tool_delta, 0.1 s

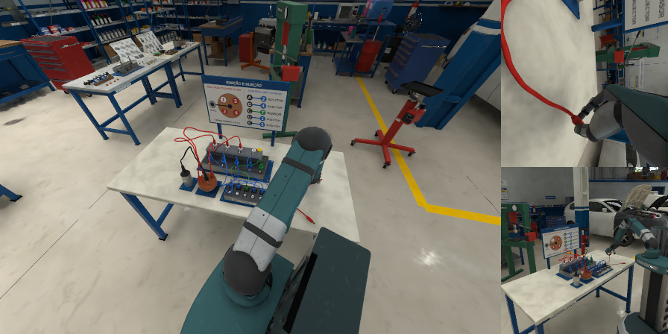R 377 768 648, 61 79 4, -8 1 100, 1, tips 13 37 124, 19 59 125, 7 45 63. Base. Head -57 46. Camera 1627, 0 71 70, 100 0 0

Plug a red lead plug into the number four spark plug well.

R498548508497500498499t505520492i500480492m500500500 B500500500
